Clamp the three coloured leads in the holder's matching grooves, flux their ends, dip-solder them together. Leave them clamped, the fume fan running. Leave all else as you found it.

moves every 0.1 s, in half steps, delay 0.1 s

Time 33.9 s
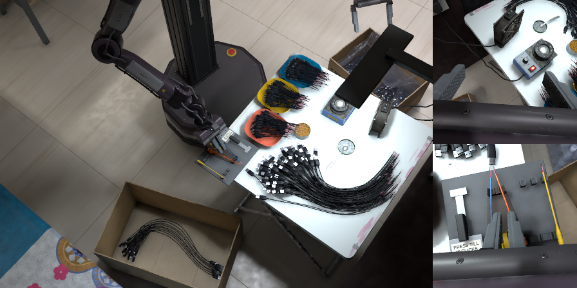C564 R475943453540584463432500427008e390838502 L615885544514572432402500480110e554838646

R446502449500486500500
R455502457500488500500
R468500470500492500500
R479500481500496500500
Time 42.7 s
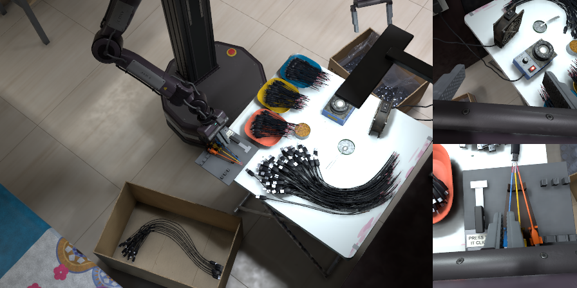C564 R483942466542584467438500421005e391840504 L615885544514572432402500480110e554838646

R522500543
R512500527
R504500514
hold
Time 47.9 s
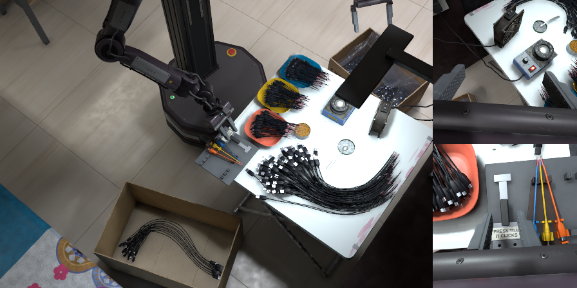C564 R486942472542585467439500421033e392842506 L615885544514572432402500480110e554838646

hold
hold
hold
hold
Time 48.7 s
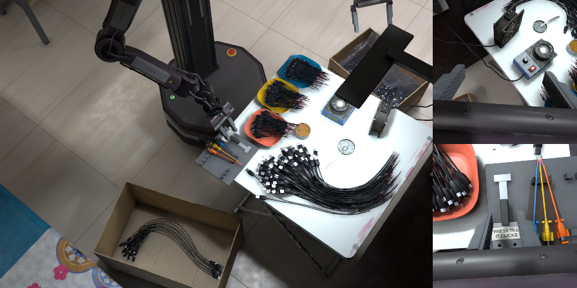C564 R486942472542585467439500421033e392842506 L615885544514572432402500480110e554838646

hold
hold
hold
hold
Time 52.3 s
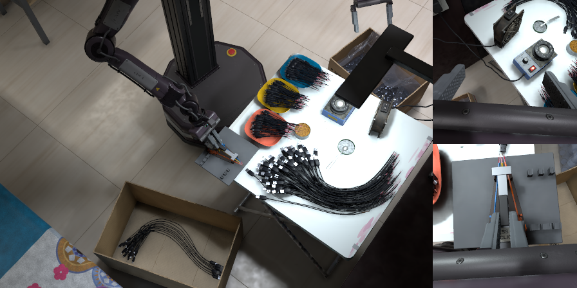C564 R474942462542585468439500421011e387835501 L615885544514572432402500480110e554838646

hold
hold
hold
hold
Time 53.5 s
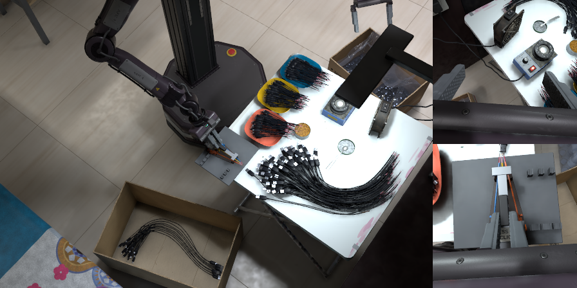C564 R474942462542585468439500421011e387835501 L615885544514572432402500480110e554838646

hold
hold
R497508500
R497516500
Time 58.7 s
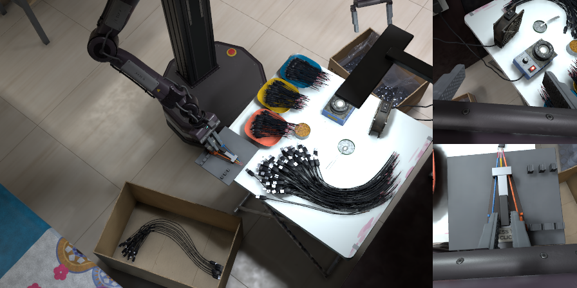C564 R474944462543584467439500421030e388836503 L615885544514572432402500480110e554838646

R487476510490500487500
R482490514483500479500
R477500520481500475500
R475500519480500474500
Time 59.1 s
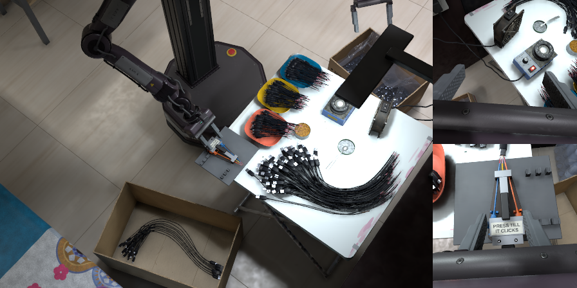C564 R470941464553574459439500421049e382834506 L614885544514572432402500480110e554838646

R474500520478500473500
R474500520478500473500
R474500520478500473500
R474500520478500473500
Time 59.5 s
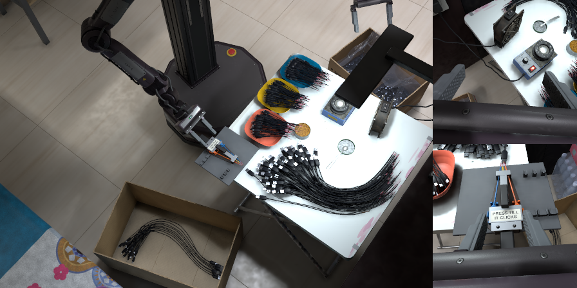C564 R464941469568551448439501421049e382838515 L615885544514572432402500480110e554838646

R477500520480500477500
R480498515482500481500
R486500512488500486500
R490500510493500489500
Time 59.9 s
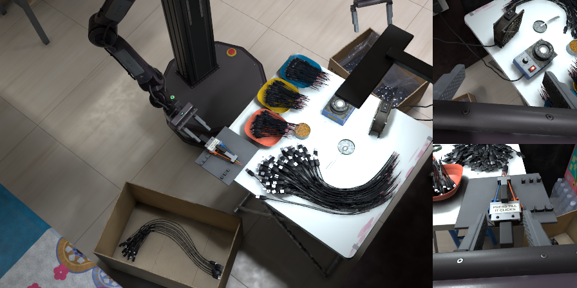C564 R460941472574536444440500420049e386844523 L615885544514572432402500480110e554838646

hold
hold
hold
hold
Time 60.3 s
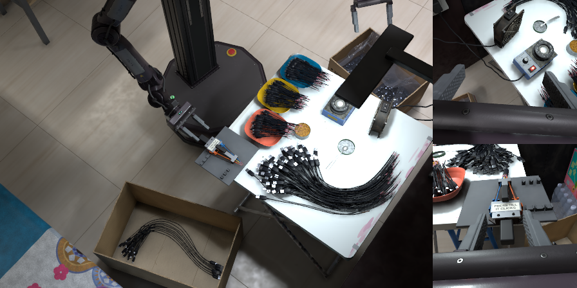C564 R460941472575534443439500420049e387844524 L615885544514572432402500480110e554838646

hold
R497500500
hold
hold
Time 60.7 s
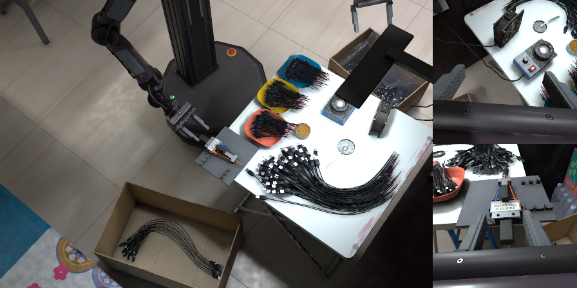C564 R460941472575534443439500420049e387844524 L615885544514572432402500480110e554838646

hold
hold
hold
hold
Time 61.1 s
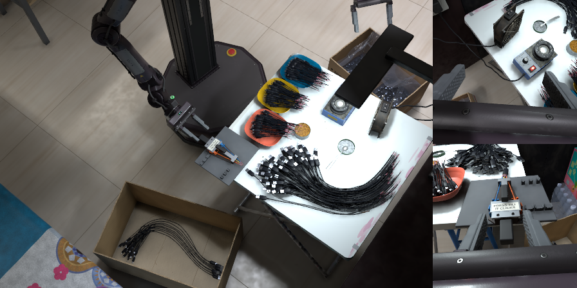C564 R460941472575534443439500420049e387844524 L615885544514572432402500480110e554838646

hold
hold
hold
hold
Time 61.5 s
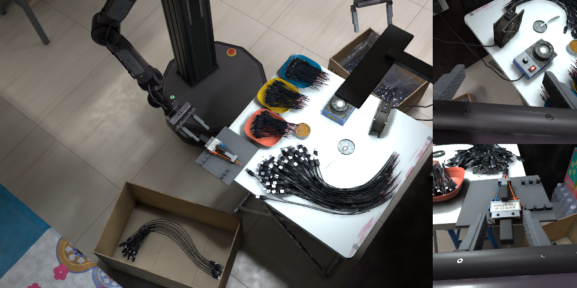C564 R460941472575534443439500420049e387844524 L615885544514572432402500480110e554838646

hold
hold
hold
hold
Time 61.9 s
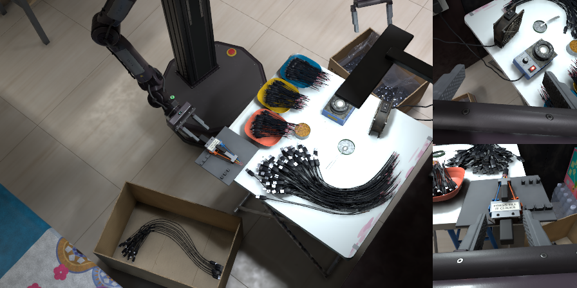C564 R460941472575534443439500420049e387844524 L615885544514572432402500480110e554838646

hold
hold
hold
hold
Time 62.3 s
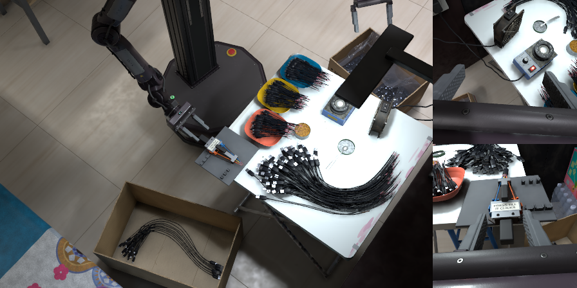C564 R460941472575534443439500420049e387844524 L615885544514572432402500480110e554838646

hold
hold
hold
hold
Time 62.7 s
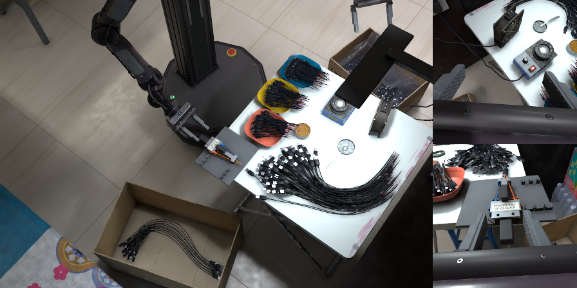C564 R460941472575534443439500420049e387844524 L615885544514572432402500480110e554838646

hold
hold
hold
hold
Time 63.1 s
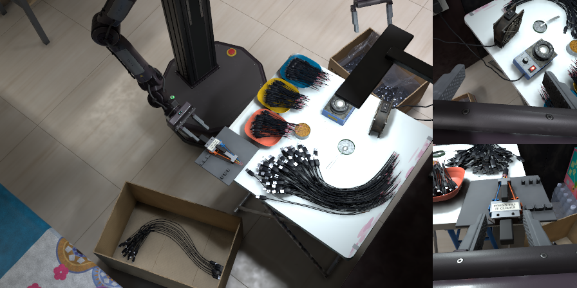C564 R460941472575534443439500420049e387844524 L615885544514572432402500480110e554838646

hold
hold
hold
hold
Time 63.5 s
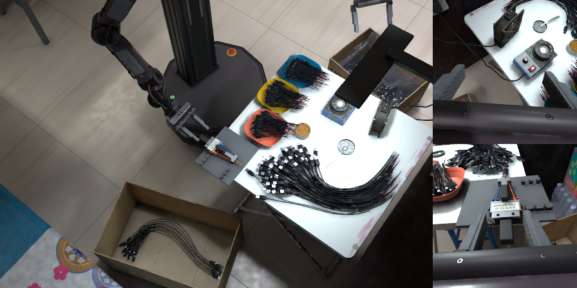C564 R460941472575534443439500420049e387844524 L615885544514572432402500480110e554838646

hold
hold
hold
hold
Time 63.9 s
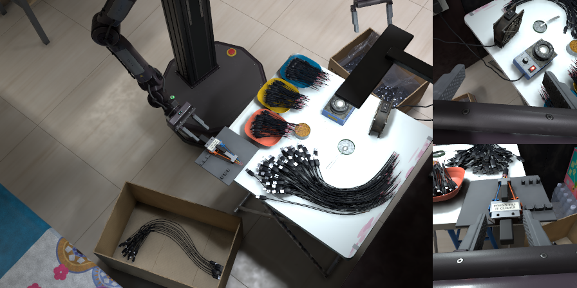C564 R460941472575534443439500420049e387844524 L615885544514572432402500480110e554838646

hold
hold
hold
hold
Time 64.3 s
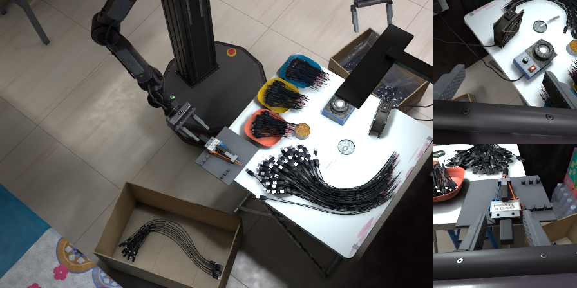C564 R460941472575534443439500420049e387844524 L615885544514572432402500480110e554838646

hold
hold
hold
hold
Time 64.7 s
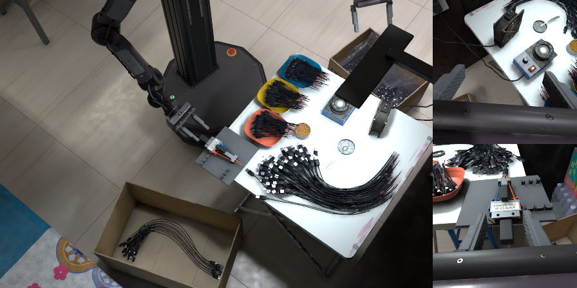C564 R460941472575534443439500420049e387844524 L615885544514572432402500480110e554838646

hold
hold
R501504498495500496490
R504508495492500491500
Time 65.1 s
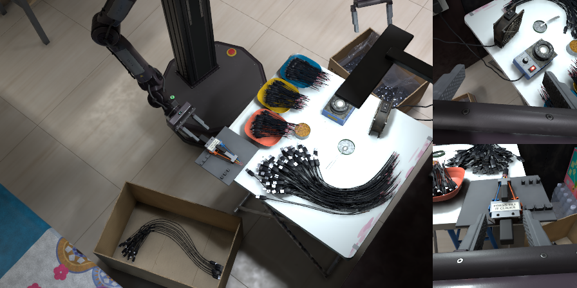C564 R460942472575533443439500420049e388845525 L615885544514572432402500480110e554838646

R508510493492500488500
R509514492490500487500
R507518491490502490500
R508518496492500491500
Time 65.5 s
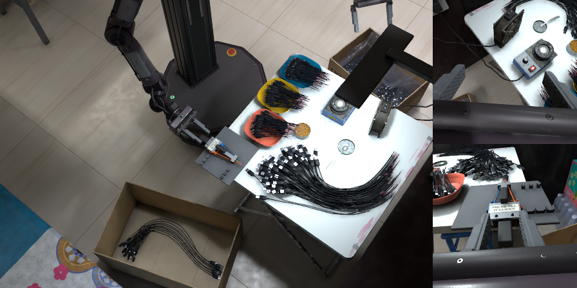C564 R462945470577522440439500421039e400853529 L615885544514572432402500480110e554838646

R507518498
R504518498
R500510500
hold
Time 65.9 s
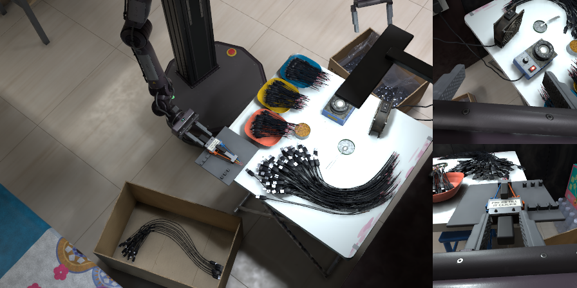C564 R463948470578519441440499420039e410856529 L615885544514572432402500480110e554838646

R497500500
R498500499500502500460
hold
hold
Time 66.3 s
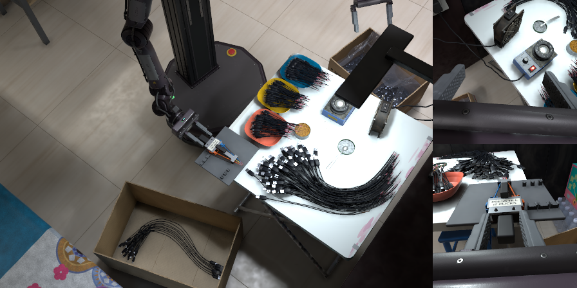C564 R463948470578519440439499421039e410857530 L615885544514572432402500480110e554838646

hold
hold
hold
hold
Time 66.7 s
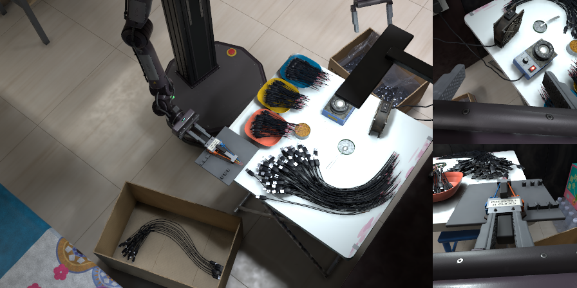C564 R463948470578519440439499421021e410856530 L615885544514572432402500480110e554838646

hold
R497488498502498501500
R497470498503498502500
R500448497505496507500
